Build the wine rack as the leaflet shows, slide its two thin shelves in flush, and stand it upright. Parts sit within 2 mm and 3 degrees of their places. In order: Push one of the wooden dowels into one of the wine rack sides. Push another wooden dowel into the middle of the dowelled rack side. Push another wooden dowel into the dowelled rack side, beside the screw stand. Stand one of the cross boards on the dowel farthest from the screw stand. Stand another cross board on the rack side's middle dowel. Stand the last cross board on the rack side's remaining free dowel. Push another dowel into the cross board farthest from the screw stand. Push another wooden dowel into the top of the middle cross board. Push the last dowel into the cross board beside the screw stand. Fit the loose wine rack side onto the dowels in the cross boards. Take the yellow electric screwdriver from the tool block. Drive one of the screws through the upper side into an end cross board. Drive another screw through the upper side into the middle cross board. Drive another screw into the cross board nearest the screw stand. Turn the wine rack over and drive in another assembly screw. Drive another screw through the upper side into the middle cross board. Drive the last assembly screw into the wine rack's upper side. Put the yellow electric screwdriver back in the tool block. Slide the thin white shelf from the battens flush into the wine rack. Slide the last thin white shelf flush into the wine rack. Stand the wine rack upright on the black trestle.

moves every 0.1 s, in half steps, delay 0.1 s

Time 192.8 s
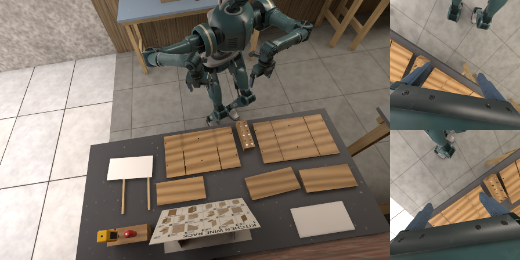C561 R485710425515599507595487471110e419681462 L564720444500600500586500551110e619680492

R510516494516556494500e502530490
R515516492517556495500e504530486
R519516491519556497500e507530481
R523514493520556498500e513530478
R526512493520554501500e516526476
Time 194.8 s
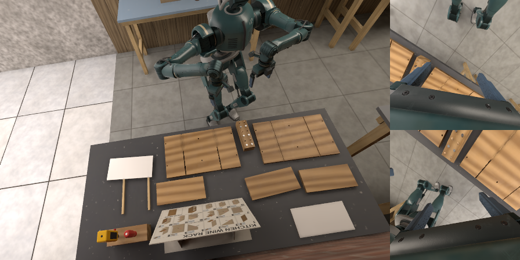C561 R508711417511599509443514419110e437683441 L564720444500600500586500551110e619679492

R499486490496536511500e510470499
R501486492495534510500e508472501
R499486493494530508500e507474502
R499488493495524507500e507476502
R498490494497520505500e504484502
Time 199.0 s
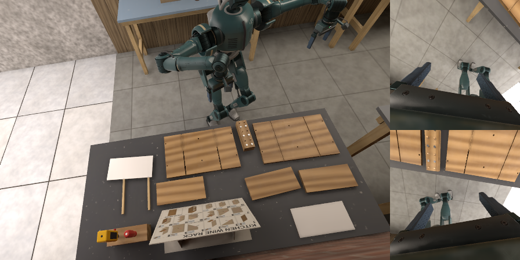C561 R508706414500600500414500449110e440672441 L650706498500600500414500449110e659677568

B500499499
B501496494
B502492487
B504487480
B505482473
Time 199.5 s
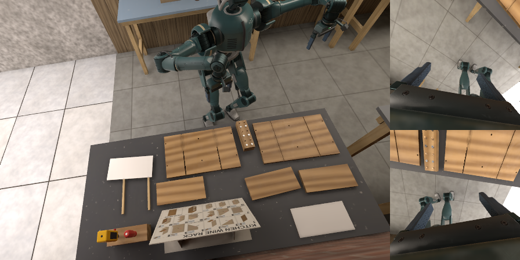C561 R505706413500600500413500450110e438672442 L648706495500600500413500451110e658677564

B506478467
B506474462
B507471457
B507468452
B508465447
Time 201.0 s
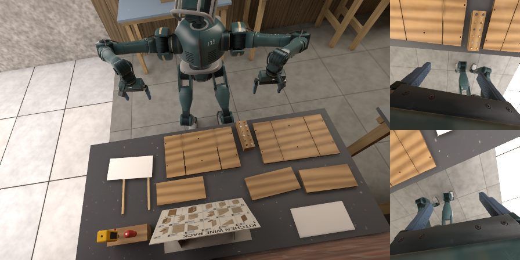C561 R397706416500600500400500502110e355672475 L562706412500600500400500502110e607677467

B507472457
B506475462
B505479468
B504483474
B503487481
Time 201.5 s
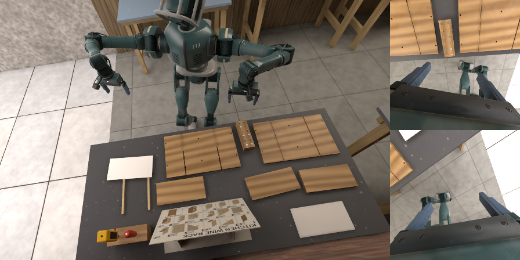C561 R369706427500600500401500517110e336672492 L531706399500600500402500517110e584677446

B503492487
hold
hold
hold
hold
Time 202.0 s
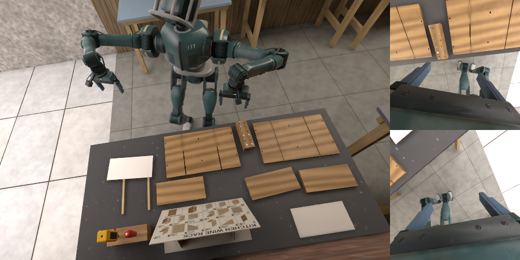C561 R362706431500600500402500521110e331672497 L523706396500600500402500521110e577677441

hold
hold
hold
L507520505500496500497
L512542508500490500492
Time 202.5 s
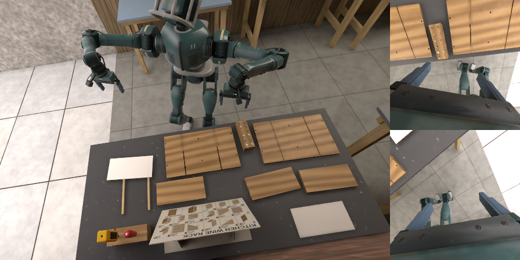C561 R362706431500600500402500521110e331672497 L523706396500600500402500521110e577677441

L521566511500484500500
L526578514500482500494
L529586517500480500500
L529588517500480500495
L527588519500480500500
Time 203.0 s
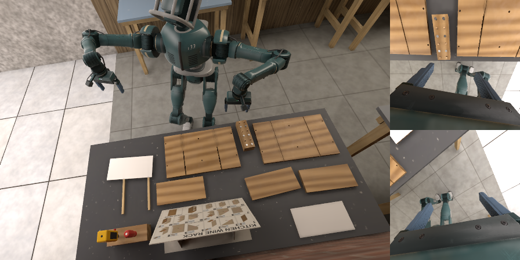C561 R362706431500600500402500521110e331672497 L529725400500600500400500506092e583684448

L526588517500480500495
L527586516500478500500
L527584516500480500500
L522572513500486500500
L512556508500492500500
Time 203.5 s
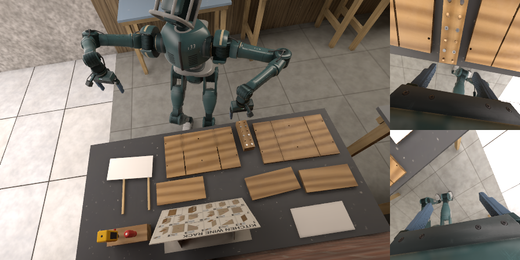C561 R362706431500600500402500521110e331672497 L536748405500600500401500488086e588691457

L504530502
L500510500500498500497
L500500500498500501497
hold
L500500500500500500500
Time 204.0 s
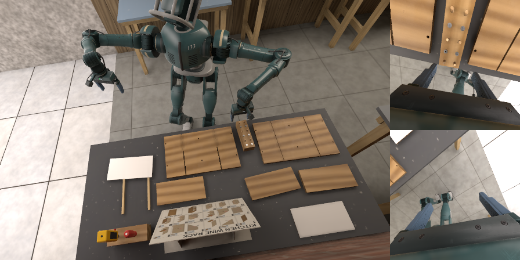C561 R362706431500600500402500521110e331672497 L537753406499600500401499486083e589692459

hold
hold
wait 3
L500500500500500500492
L500504500500500500476
L500506500
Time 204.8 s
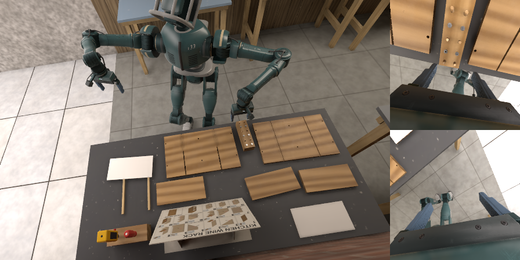C561 R362706431500600500402500521110e331672497 L537753405500600500401500486079e589693459

L503508500500500500473
L503510500
L501510502500500500474
L500510500
L500508500500500500483
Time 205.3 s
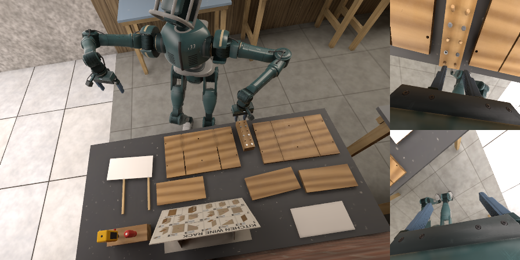C561 R362706431500600500402500521110e331672497 L537755406500600500401500486034e589693459

L500508500
L500506500
hold
hold
hold
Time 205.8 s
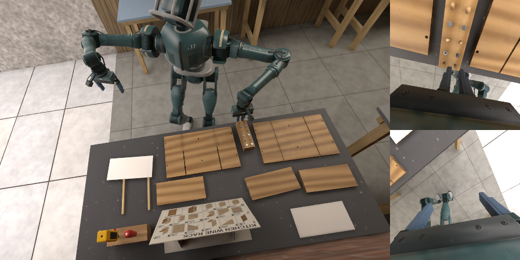C561 R362706431500600500402500521110e331672497 L537757406500600500401500486017e589693459

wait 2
L500514500
L500530500
L500534500
L500526500
L500518500
L500512500
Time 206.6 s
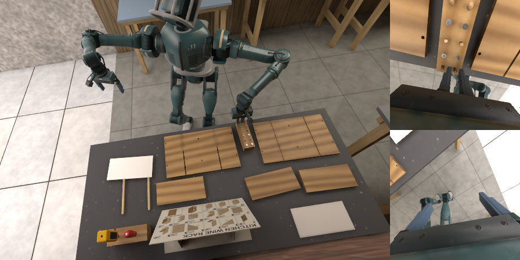C561 R362706431500600500402500521110e331672497 L537763406500600500401500486017e589694458

hold
hold
L500502500500500500483
hold
hold
hold
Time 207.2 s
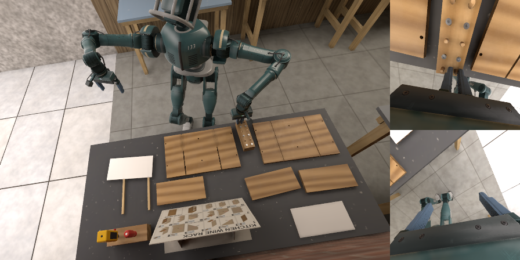C561 R362706431500600500402500521110e331672497 L537764406500600500401500486009e589694458

hold
hold
L500490500
L500476500
L497452500
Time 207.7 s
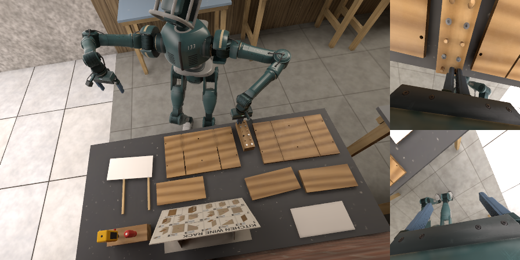C561 R362706431500600500402500521110e331672497 L537764406500600500401500486006e589694458

L487440498
Re500500500 L453456488e483482462
L416484478
L397500473
L393504475
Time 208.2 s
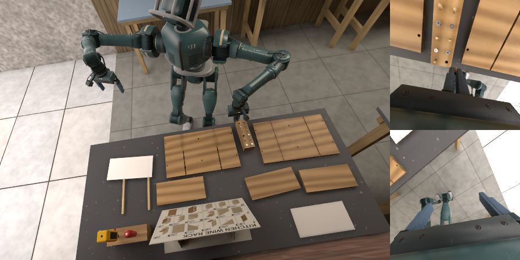C561 R362706431500600500402500521110e331672497 L531754404499600500401499486006e585691451

L393504475
L393504475
L393504475e423490424
L394502476e414490429
L393502475
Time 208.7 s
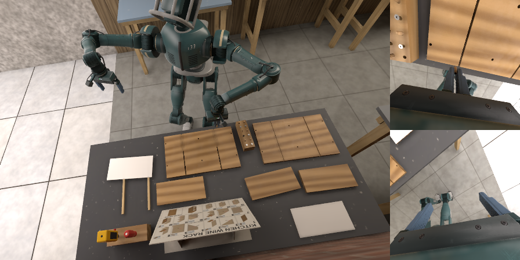C561 R362706431500600500402500521110e331672497 L500755397500600500401500486006e567688428

L393504475
L395504475
L395502475
L394502473
L393502475
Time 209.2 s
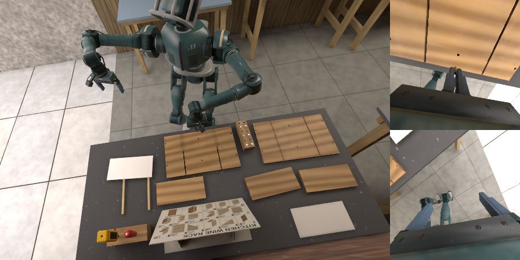C561 R362706431500600500402500521110e331672497 L473756390500600500401500486006e543689414

L394504476
L394504476
L394504473
L394504473
L395508475
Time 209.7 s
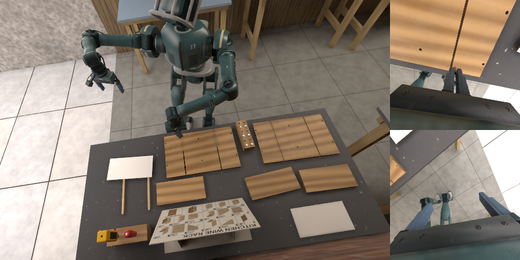C561 R362706431500600500402500521110e331672497 L448756384500600500401500486006e514691410

L404516478
L433532484
L467544489
L491532492
L499514496
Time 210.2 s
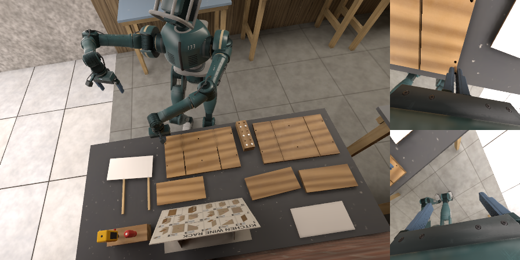C561 R362706431500600500402500521110e331672497 L425762379500600500401500486006e490697414

L502502499500500500500
hold
hold
hold
L504508499
L509518498
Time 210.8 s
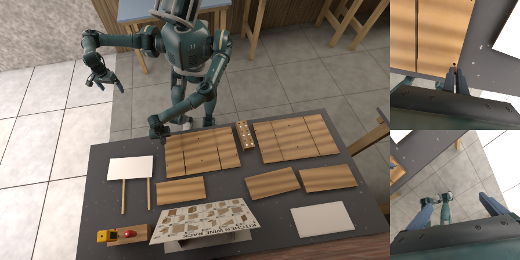C561 R362706431500600500402500521110e331672497 L425764378500600500401500486006e490698414

L507520499
L503512500
L500508500
L500508500
L500508500
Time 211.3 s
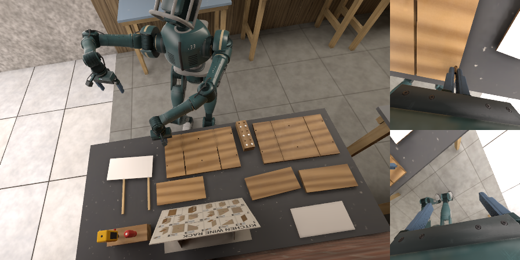C561 R362706431500600500402500521110e331672497 L426768378500600500401500486006e490699414

L500506500
L502506499
hold
L503504500
hold
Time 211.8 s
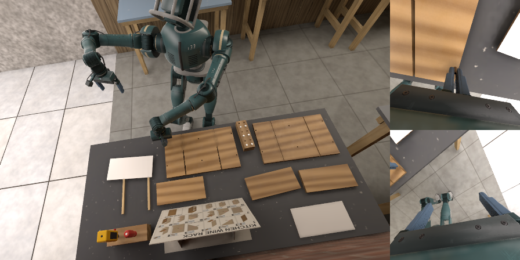C561 R362706431500600500402500521110e331672497 L426769378500600499401500486006e490700415

hold
L503512500
L503520500
L503526500
L503528500
L503526500
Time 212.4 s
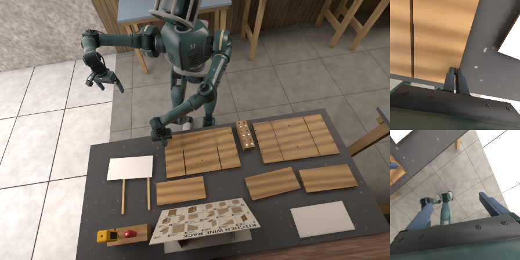C561 R362706431500600500402500521110e331672497 L426770378499600499401499486006e490701415

L503524500
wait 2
L503514500
L503506500502500499510
L503504500502500499509
hold
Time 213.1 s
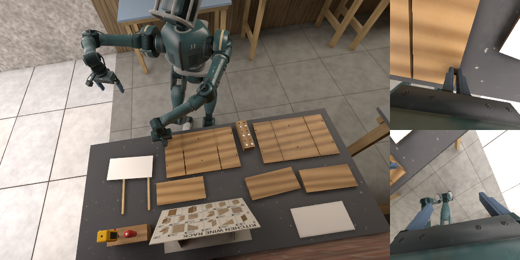C561 R362706431500600500402500521110e331673497 L426771378500600500401500486012e490701415

hold
L500496500
L500480497
L502464496
L500470497
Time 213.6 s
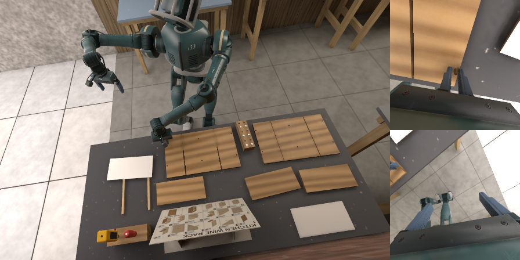C561 R362706431500600500402500521110e331672497 L426770378500600500401500486015e490701415

L500488500
hold
L500500500500500500485
hold
hold
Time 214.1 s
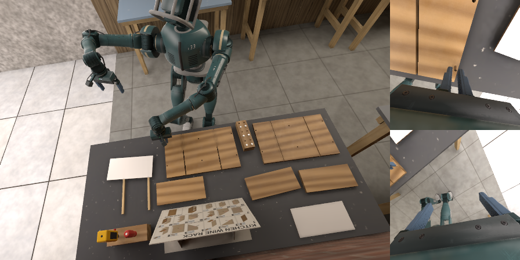C561 R362706431500600500402500521110e331672497 L426766377500600500401500486010e490698414

hold
hold
L500504500
L500508500
L500512500
L500514500
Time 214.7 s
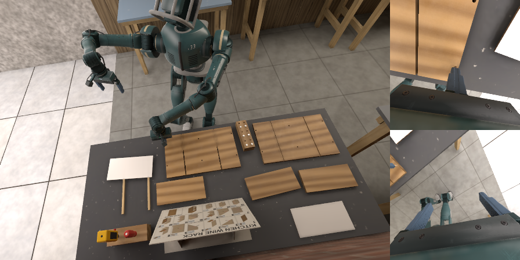C561 R362706431500600500402500521110e331672497 L426766377500600500401500486000e490699414

L500518500
L500528500
L500538500
L500548500
hold
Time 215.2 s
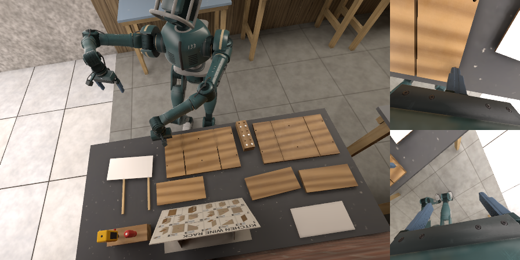C561 R362706431500600499402500521110e331672497 L426767377500600499401499486000e490700415

L500550500
hold
hold
L500534500503500500510
L503516500503500500517
L511482504502500499500
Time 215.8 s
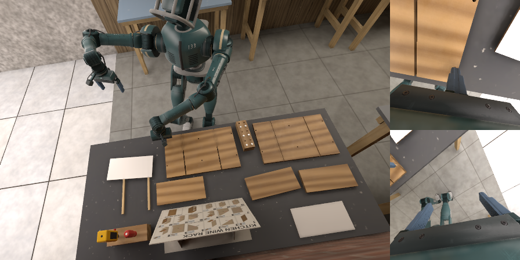C561 R362706432500600499402500521110e331673497 L426767377499600499401499486001e490700415

L533450508
L560440514
Re500496500 L591468522e612464476
L609488524
L612492527
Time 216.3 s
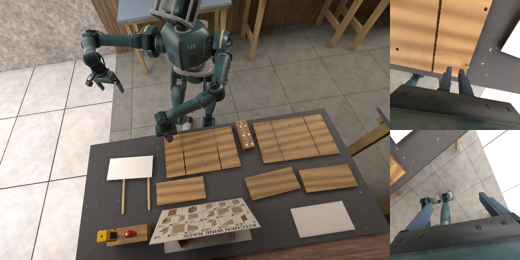C561 R362706431500600500402500521110e331672497 L437759380500600500401500486017e505693410

L612492527
L612492527
L612492527
L612492527
L610492526
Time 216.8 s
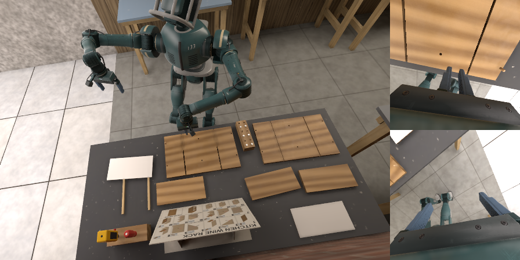C561 R362706431500600500402500521110e331672497 L466757387499600500401499486017e536689412

L610494526
L610494526e597490553
L612492527
L610490528499500498500
L610492528
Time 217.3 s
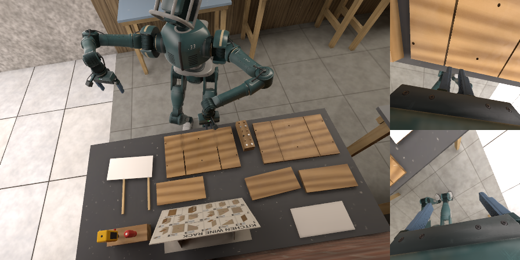C561 R362706431500600500402500521110e331672497 L495754394499600500401499486017e563688425

L609492527
L610492526
L609492527
L609492527
L609494527
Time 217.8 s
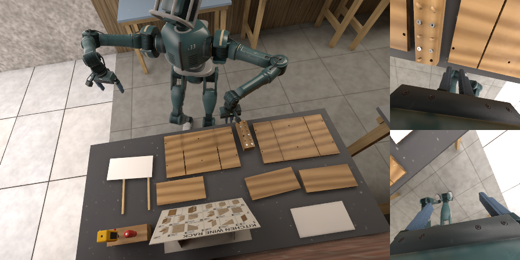C561 R362706431500600500402500521110e331672497 L523752401499600499401499486017e583690447

L603502527
L574522518
L539538508
L514532501
hold
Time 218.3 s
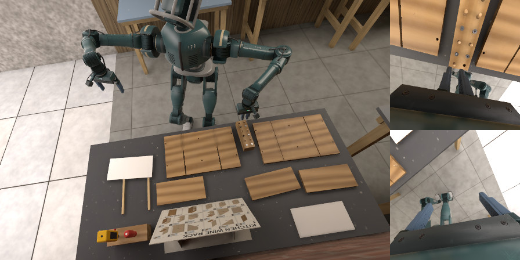C561 R362706431500600500402500521110e331672497 L544755407500600499401499486017e591694465

hold
L498500501
hold
hold
hold
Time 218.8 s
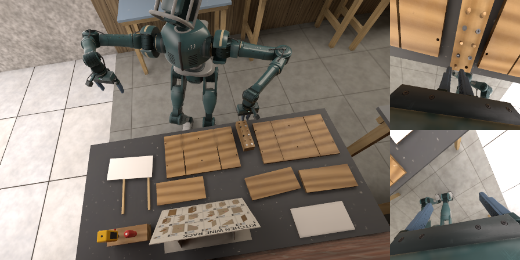C561 R362706431500600500402500521110e331672497 L545757407500600499401500486017e591694465

L500508500
L499518498
L497528500
L497532500
L497526500
L500516500
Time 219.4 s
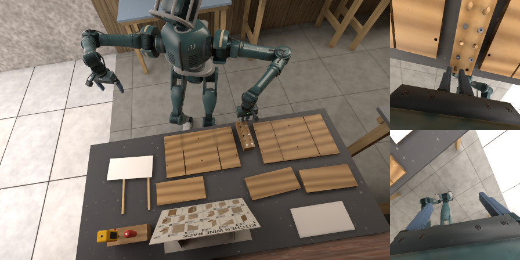C561 R362706431500600500402500521110e331672497 L544762407500600500401500486017e591694464

L500508500
L500506500
hold
hold
L500504500501500502483
hold
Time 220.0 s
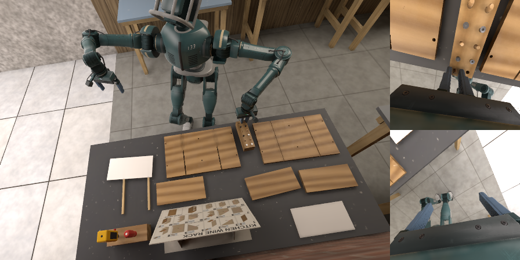C561 R362706431500600500402500521110e331672497 L544764407500600499401500486017e591694464

L500504500500500500500
hold
hold
hold
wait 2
L500492500
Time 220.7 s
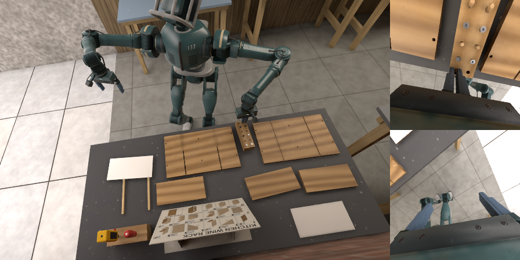C561 R362706431500600500402500521110e331672497 L544764407500600500401500486006e591694464

L500476500
L496452498
L486440496
L451454484
L414480472e468482421
